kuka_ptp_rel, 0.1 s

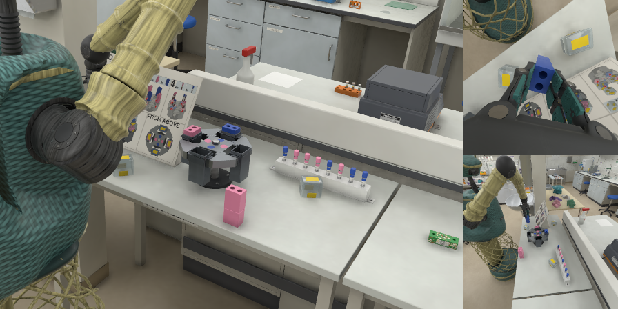R joints 134 -4 63 121 122 47 -42, 419 217 143, 1 1 -100, 60 80 1, 32. Torso joints 590. Base. Camera -518 -1110 881, 68 56 -46, 66 -74 7

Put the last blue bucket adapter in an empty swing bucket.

PTP_REL {A1 1.20, A2 2.60, A3 -0.16, A4 1.28, A5 0.64, A6 0.73, A7 1.05}
GRIP(22.4)
